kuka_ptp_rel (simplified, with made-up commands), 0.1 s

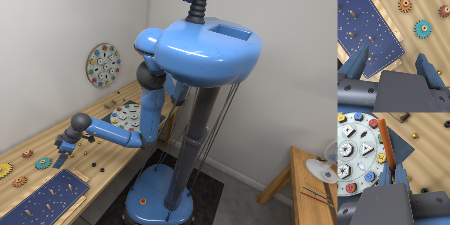R joints 40 0 110 48 -106 -76, 442 -310 145, 42 57 -70, 80 -60 -1, 11. L joints 44 -7 133 -1 -94 1, 357 487 187, 36 38 -85, 72 -70 0, 94. Torso joints 774. Base. Camera -219 734 880, 29 -74 -61, -87 -46 15

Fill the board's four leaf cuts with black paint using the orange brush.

R: PTP_REL {A1 3.18, A2 0.23, A3 -0.40, A4 0.03, A5 1.17, A6 0.15}
R: GRIP(0.4)
